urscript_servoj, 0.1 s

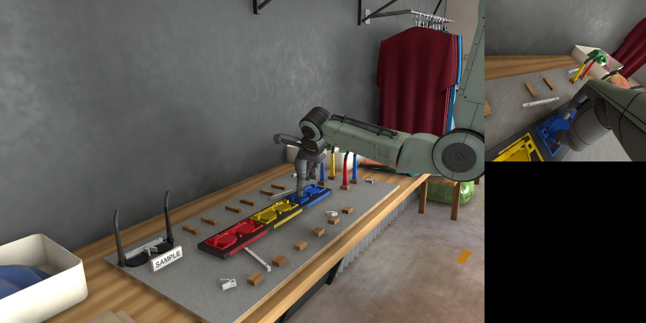R joints -18 3 99 -28 -76 62, 589 79 57, 10 10 -99, 75 -66 1, 14, tips 19 33 149, 21 78 150, 8 53 82, -13 49 73. Torso joints 758. Base. Camera -265 715 436, 86 -44 -26, -47 -88 -5
servoj([-0.3095, 0.0503, 1.7261, -0.4944, -1.3235, 1.0866])
rq_move(225)
set_thumb([0.019, 0.033, 0.149])
set_index([0.021, 0.078, 0.150])
set_middle([0.008, 0.053, 0.082])
set_ring([-0.013, 0.049, 0.073])
set_torso([0.758])
set_base([0.000, 0.000, 0.0000])

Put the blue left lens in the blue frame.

servoj([-0.3095, 0.0484, 1.7211, -0.4957, -1.3159, 1.0914])
rq_move(255)
set_thumb([0.019, 0.038, 0.148])
set_index([0.021, 0.073, 0.149])
set_base([0.000, 0.000, 0.0002])
